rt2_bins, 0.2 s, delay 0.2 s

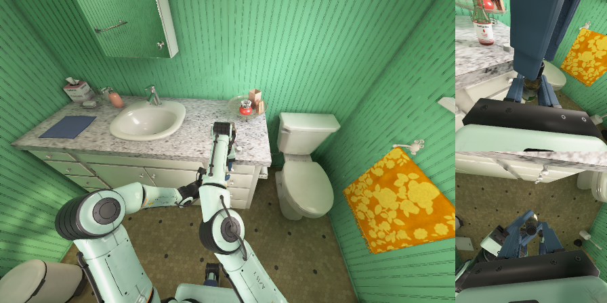R 430 60 103, 1 0 -100, 28 -96 0, 45. L 434 55 45, 69 -68 -27, -70 -71 0, 31. Camera 35 7 672, 66 6 -75, 8 -100 0

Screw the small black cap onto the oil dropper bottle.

0 132 98 137 141 96 134 134 140 133 129 128 128 126 255
